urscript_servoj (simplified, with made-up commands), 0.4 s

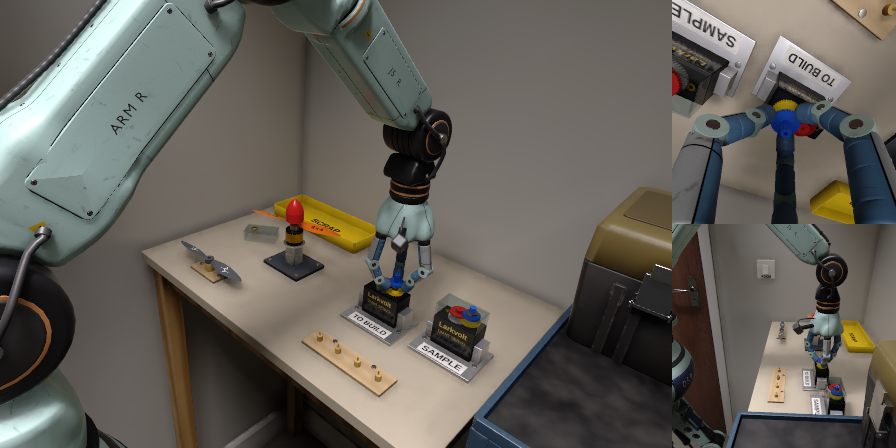R joints 6 30 96 1 47 -96, 512 -51 87, 1 0 -100, 2 100 0, 21, tips 0 -17 147, 17 10 147, -15 10 147. Torso joints 285. Base. Camera -65 -407 510, 68 59 -44, 67 -74 5
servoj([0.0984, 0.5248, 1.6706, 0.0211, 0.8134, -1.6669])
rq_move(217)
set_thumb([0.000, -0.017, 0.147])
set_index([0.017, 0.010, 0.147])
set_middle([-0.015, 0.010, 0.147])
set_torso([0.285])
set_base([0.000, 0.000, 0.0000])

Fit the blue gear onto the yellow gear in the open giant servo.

servoj([0.0982, 0.5292, 1.6720, 0.0212, 0.8076, -1.6669])
rq_move(244)
set_thumb([0.000, -0.011, 0.144])
set_index([0.009, 0.006, 0.143])
set_middle([-0.008, 0.004, 0.143])
